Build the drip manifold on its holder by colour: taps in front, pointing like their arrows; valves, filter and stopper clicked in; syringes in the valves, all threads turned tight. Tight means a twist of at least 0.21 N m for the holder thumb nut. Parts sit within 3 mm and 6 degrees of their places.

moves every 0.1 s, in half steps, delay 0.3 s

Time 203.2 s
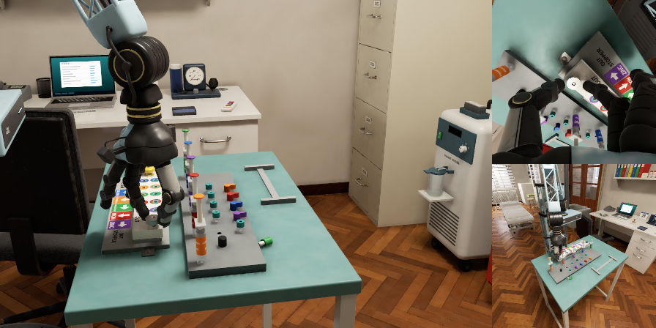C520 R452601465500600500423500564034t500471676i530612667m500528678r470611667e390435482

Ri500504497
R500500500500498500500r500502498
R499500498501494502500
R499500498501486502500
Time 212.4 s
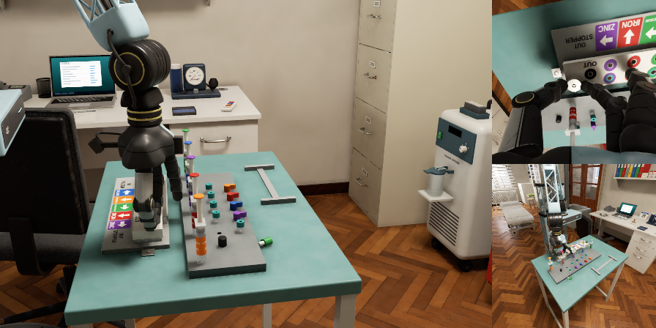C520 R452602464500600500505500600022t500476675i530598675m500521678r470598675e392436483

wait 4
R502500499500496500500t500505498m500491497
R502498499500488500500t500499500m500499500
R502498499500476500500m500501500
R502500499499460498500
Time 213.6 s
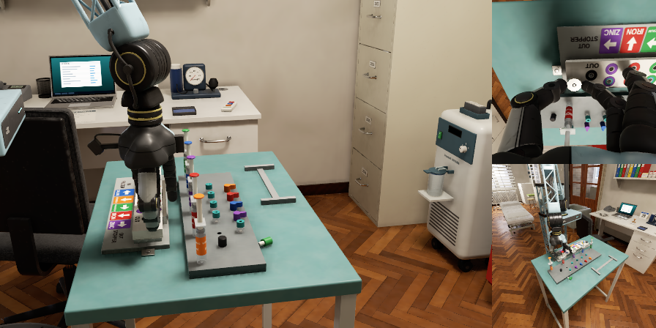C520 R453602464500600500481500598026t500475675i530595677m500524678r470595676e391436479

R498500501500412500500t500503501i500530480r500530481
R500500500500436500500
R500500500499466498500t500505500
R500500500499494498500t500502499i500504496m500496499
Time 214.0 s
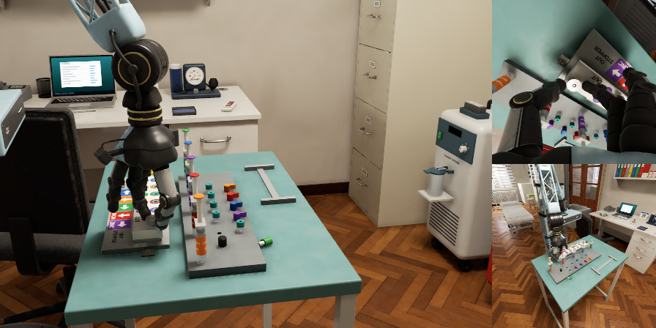C520 R452602465499600500424499566030t500473675i530599675m500526678r470600674e387438473

R498498501500520500500t500505498i500497502m500490497r500499501
R500498500500540500500t500509496i500493506m500484494r500494505
R500500500500568500500t500511496i500492506m500484494r500491508
R501500502500594500500t500512496i500492506m500484495r500492507
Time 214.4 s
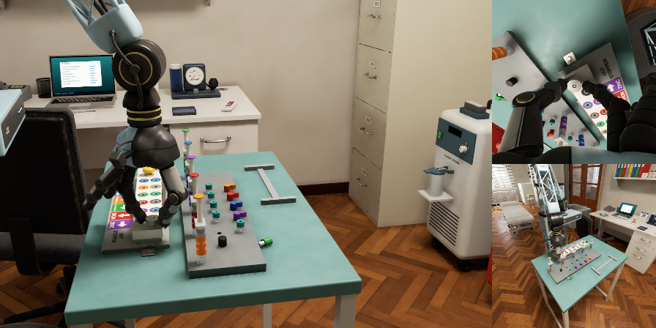C520 R452602465500600500409500542026t500476676i530624657m500524678r470624657e386438470

R503498501500608500500i500492506r500492506
R502498499500608500500i500492505r500492506
R502498499500588500500i500492505
R503500501500564500500t500509497i500494504m500486495
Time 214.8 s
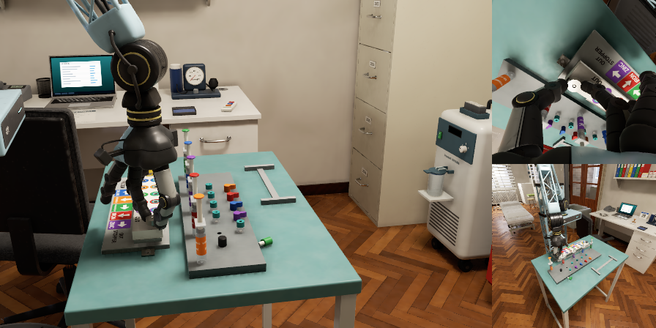C520 R452602465500600500437500578022t500477675i530616664m500522677r470617664e388437475

R503500501500534500500t500504499i500501500m500494498r500501499
R503498501500506500500t500499500i500505497m500500501r500502499
R502500499500482500500m500501500
R500500500500464500500t500499500r500503498
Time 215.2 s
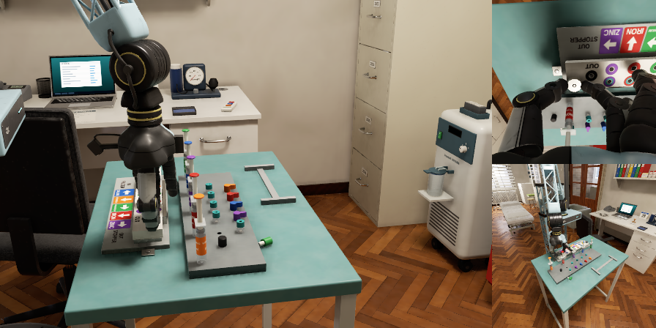C520 R452602464500600500501500600022t500477675i530606670m500522677r470609670e392436482

R498500501500436500500m500501499
R498500501500408500500t500498500m500502500
R498500501500396500500t500496500m500504500
R498500501500394500500t500499500i500507495m500501501r500503498
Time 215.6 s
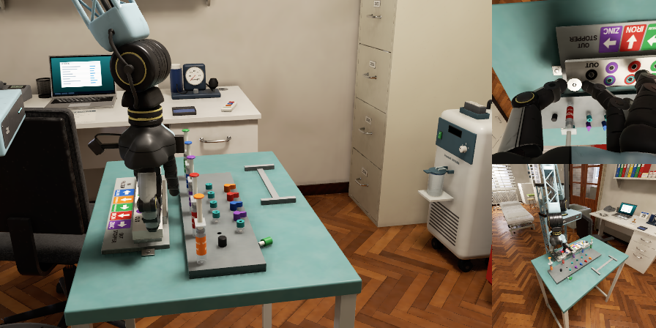C520 R453602464500600500490500600025t500475676i530611667m500524678r470610669e391436481

R498500501500408500500t500505500i500513490m500496500r500514489e481508467
R497500499500430500500t500505500
R500500500500460500500t500505500m500495500
R500500500500488500500t500501500m500499500
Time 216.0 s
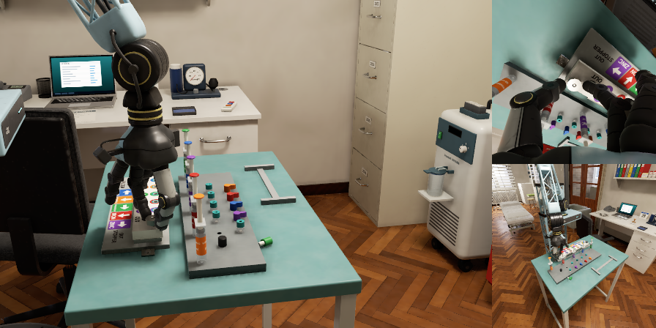C520 R452602465499600500427500568031t500472676i530613666m500527678r470611668e387438473

R501500502500516500500t500505498i500498501m500493498r500502498
R501500502500536500500t500510497i500493506m500486495r500497502
R500500500500562500500t500512495i500492506m500482493r500493506
R500500500499588498500i500492506r500492506
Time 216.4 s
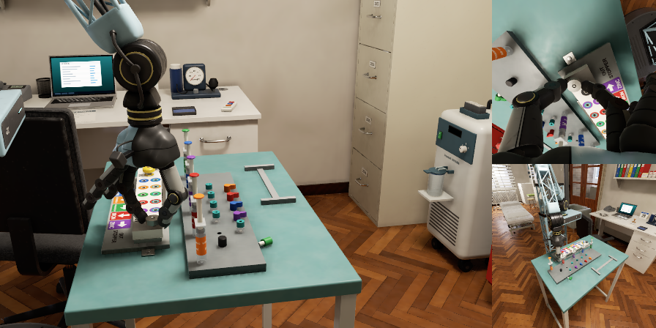C520 R452602464499600500408499540025t500475676i530624657m500523679r470622659e385439469

R502500499500606500500t500512496i500492506m500482494r500494504
R503498501500610500500i500492505r500495503
R503498501500594500500i500492505r500493504
R503498501500568500500i500493505m500483494r500492505
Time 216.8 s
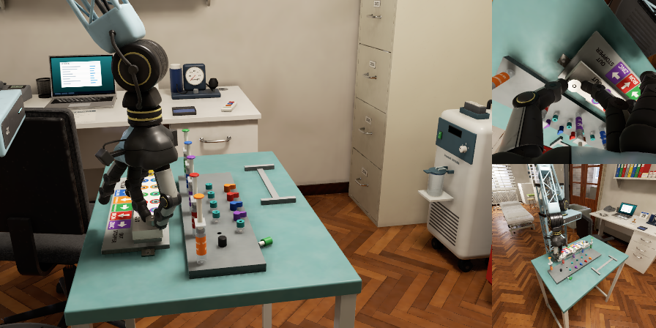C520 R452602465500600500434500575022t500477676i530616663m500522678r470614666e388437474

R502500499500538500500t500506498i500499501m500492497r500498501
Rt500501500i500504497m500501500r500504497
R502500499499486498500t500499500
R501500502500468500500m500501500
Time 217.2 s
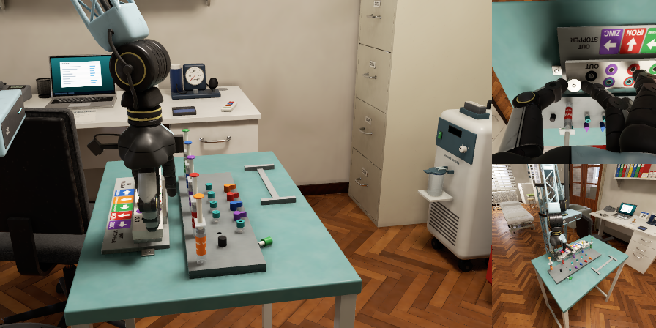C520 R452602464499600500496500600022t500477676i530607669m500522678r470606671e392436482

R499500503500442500500t500499500i500502499r500502499
R498500501500414500500t500499500m500501500
R497500499500398500500t500495499i500502499m500504500r500502499
R499500498500394500500t500494499i500507495r500507495
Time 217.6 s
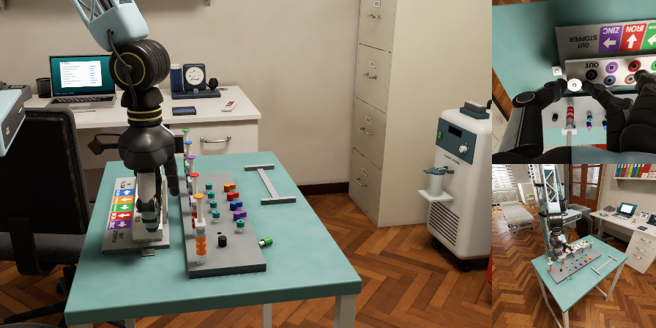C520 R453602465500600500487500599026t500475676i530611667m500524678r470610668e391436480

R500500500500404500500t500504500i500513491m500496500r500514489
R498500501500424500500t500504500
R498500501500454500500
Rt500505500m500498500
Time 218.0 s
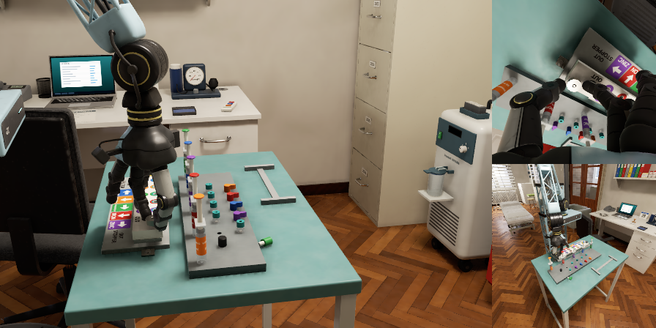C520 R452602465499600500430500571032t500471676i530614665m500527678r470613667e387438473

R500498500500510500500t500503499i500500501m500494498r500499500
R500500500500532500500t500508497i500494505m500487495r500494505
R501500502500558500500t500511496i500493506m500481493r500493506e516490530
R503500501500584500500i500490508r500492506
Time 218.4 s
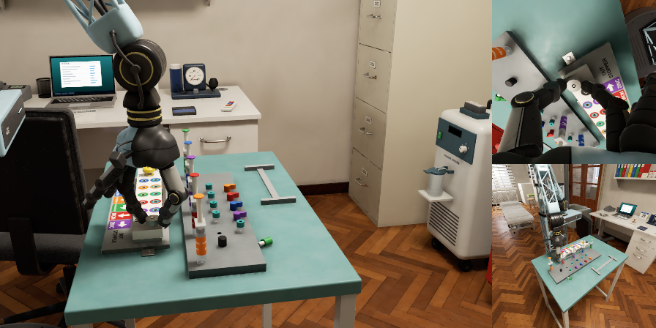C520 R452602465499600500409499541025t500475676i530624657m500523679r470625657e385439469

R503498501500602500500t500511496i500493505r500492506
R502498499500608500500i500495503r500492506
R504500499500598500500i500498501r500492505
R504498499499576498500r500492505
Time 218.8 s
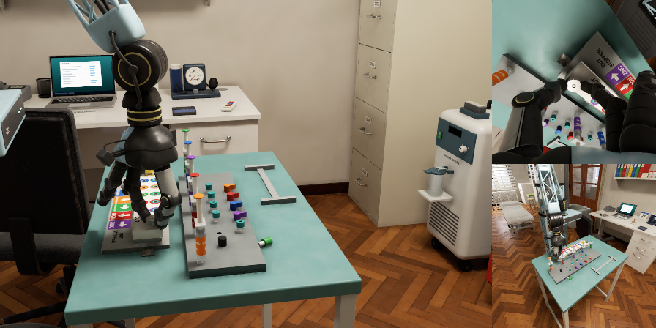C520 R452602465499600500431499573022t500476675i530614666m500521678r470618663e388438474

R502498499499548498500i500503498r500492505
R502498499500522500500r500492505
Rr500492504
Rr500493503
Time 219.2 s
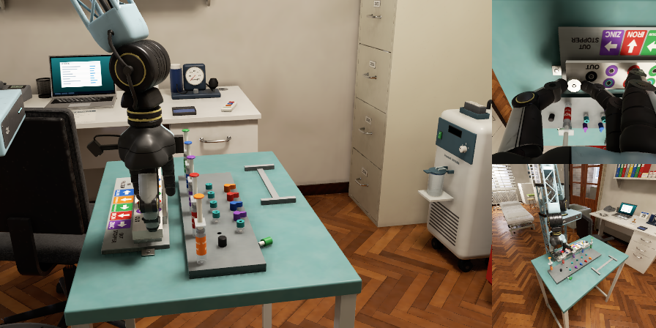C520 R452602464500600500494500600022t500477675i530604673m500521678r470608669e392436481

Rr500495502
R500500500500500500500r500496502
hold
hold
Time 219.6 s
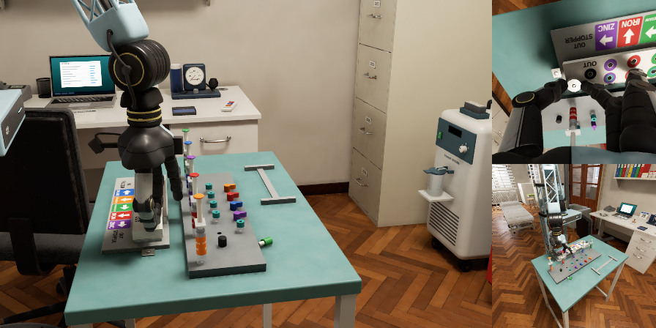C520 R452602464500600500505500600022t500476675i530604673m500521678r470597675e392436482

hold
R500500500500500500500
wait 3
R502498499500494500500t500508497i500503498m500486495
R502498499498488501500t500503499i500501499m500495498
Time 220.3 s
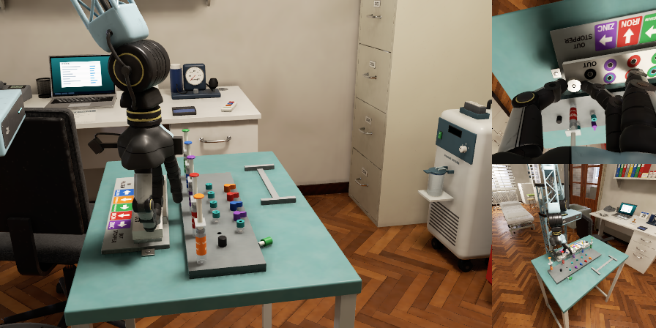C520 R452602464500600501505499600022t500476675i530604673m500521678r470594677e392436482

R503498501498476501500t500499500i500501500m500501500
R503500501500460500500
R500500500500432500500t500499500i500502499
R498500501500406500500m500501500
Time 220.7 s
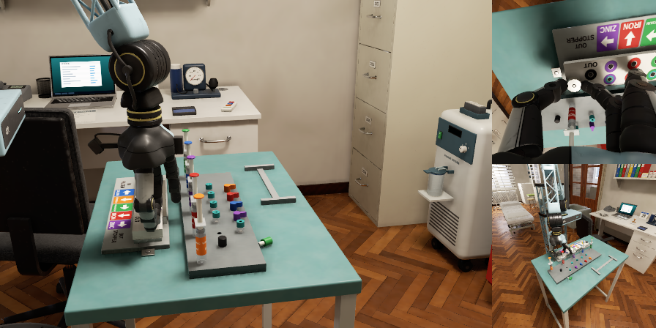C520 R452602465499600500496500600024t500475675i530602674m500522678r470594677e392436482

R498500501500394500500t500497500i500501500m500503500r500502499
R499500498500394500500t500499500i500511492m500499500r500524485
R499500498500412500500i500520484m500495500r500530480
R498500501502436499500i500519485r500525483
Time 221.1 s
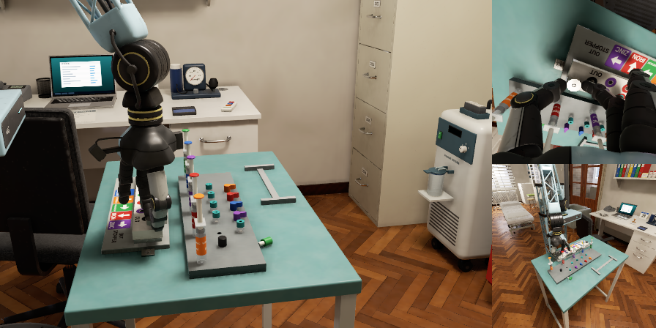C520 R452602465499600500439500579027t500474676i530605672m500524678r470594676e388437475

R499498503502468499500m500498499
R500500500499494498500t500505499i500506495m500492497r500501500
R502500499499520498500t500509497i500499501m500486494r500493505
R502500499500540500500t500507498i500494505m500488496r500493506
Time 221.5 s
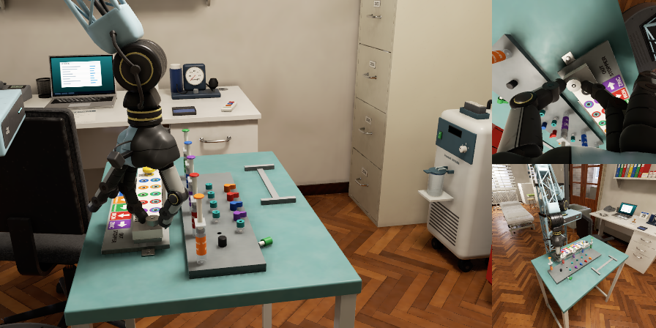C520 R452602465499600500409499542026t500473676i530618662m500522679r470623658e385439469

R502498499500568500500t500507498i500491507m500487496r500492506
R502498499500594500500t500508498i500492506m500486495r500492506
R502498499500608500500t500509497i500494505m500483494r500492506
R502500499500608500500i500496503r500492505
